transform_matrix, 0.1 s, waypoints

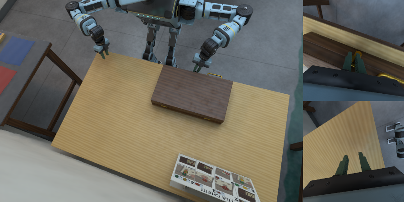R 472 -251 89, 18 0 -98, -97 17 -18, 32. L 409 403 66, 39 -22 -90, 1 97 -24, 12. Base. Camera 1070 459 1222, -30 -22 -93, -33 94 -11
right matrix: -0.167 -0.969 0.179 0.472 -0.986 0.170 -0.001 -0.251 -0.030 -0.177 -0.984 0.089; gripper: 0.032
left matrix: -0.922 0.005 0.386 0.409 -0.086 0.972 -0.219 0.403 -0.377 -0.236 -0.896 0.066; gripper: 0.012
base: 0.000 0.000 0.000

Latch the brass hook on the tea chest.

right matrix: -0.167 -0.969 0.179 0.472 -0.986 0.170 -0.001 -0.251 -0.029 -0.177 -0.984 0.090
left matrix: -0.922 0.006 0.387 0.407 -0.082 0.974 -0.211 0.406 -0.379 -0.227 -0.897 0.066; gripper: 0.010
